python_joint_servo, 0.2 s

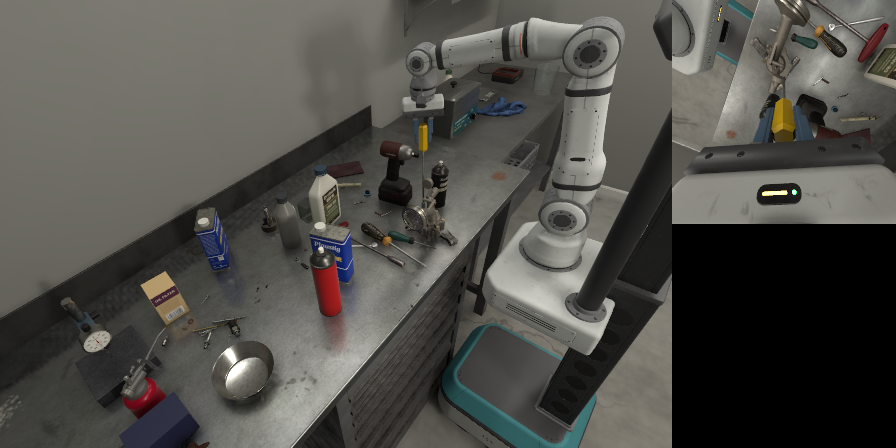R joints -9 3 101 -1 79 64, 468 61 318, -6 -2 -100, 82 57 -6, 25. Torso joints 526. Base. Camera -59 950 853, 56 -53 -64, -74 -67 -10
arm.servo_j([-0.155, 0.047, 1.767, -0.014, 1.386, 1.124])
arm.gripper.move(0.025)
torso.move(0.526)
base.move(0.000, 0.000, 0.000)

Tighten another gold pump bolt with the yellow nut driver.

arm.servo_j([-0.158, 0.037, 1.769, -0.018, 1.379, 0.657])
arm.gripper.move(0.015)
